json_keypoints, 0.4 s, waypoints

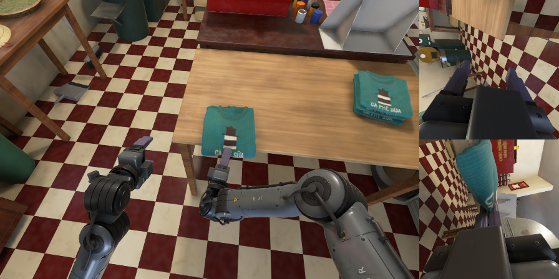R 587 -6 784, 99 -14 6, -6 -1 100, 7. L 488 235 906, 82 1 -57, -57 -1 -82, 70. Base. Head 8 58. Camera 228 10 1435, 53 7 -85, 14 -99 0
{"right": {"points": [468.7, 10.5, 776.1, 588.1, -6.2, 770.2, 586.4, -6.3, 796.9]}, "left": {"points": [389.8, 233.5, 974.4, 462.4, 234.5, 868.7, 514.0, 235.0, 942.6]}, "base": [0.0, 0.0, 0.000], "head": [0.139, 1.011]}

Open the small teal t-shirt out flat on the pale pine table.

{"right": {"points": [497.2, 12.6, 925.7, 601.9, -5.1, 868.3, 611.9, -4.4, 892.3]}, "left": {"points": [389.9, 233.6, 974.4, 462.4, 234.5, 868.7, 514.1, 235.0, 942.6]}, "base": [0.1, 0.0, 0.000], "head": [0.137, 1.011]}
